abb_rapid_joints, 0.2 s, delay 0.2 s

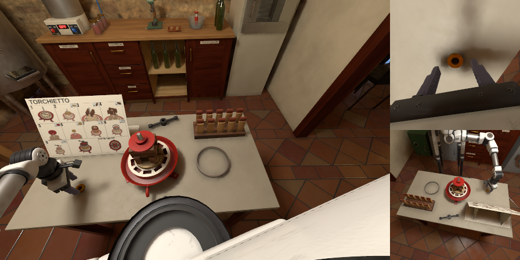R joints -89 87 105 89 92 76 74, 623 390 47, -1 0 -100, -96 -26 1, 64. Torso joints 687. Base. Camera 242 -25 693, 60 -21 -77, -33 -95 0
MoveAbsJ [-89.5,87.4,104.5,89.4,92.2,76.2,74.2], vmax, fine, tool0;
g_MoveTo 64.5;
Set_torso [686.9];
Set_base [0.0,0.0,0.0];

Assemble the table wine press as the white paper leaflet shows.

MoveAbsJ [-88.8,85.1,106.9,87.8,94.5,73.7,74.7], vmax, fine, tool0;
g_MoveTo 24.5;
